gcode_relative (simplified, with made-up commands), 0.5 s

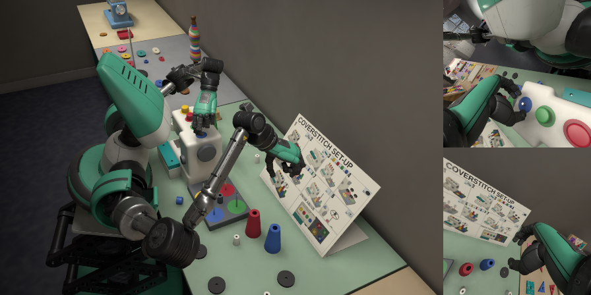R 559 -260 325, 1 0 -100, 100 0 1, 37, tips 15 21 124, 24 73 126, 7 73 125, -10 41 65, -21 39 60. L 367 77 256, 0 0 -100, 39 92 0, 34, tips 15 -22 124, 23 -71 125, 6 -71 125, -10 -40 66, -21 -39 59. Base. Camera 286 -954 1008, 11 77 -63, 99 -15 0

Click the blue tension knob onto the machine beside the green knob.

T2 G91 G1 X-0.4 Y0.1 Z-8.1 A0.0 B0.0 C0.0 S33.8
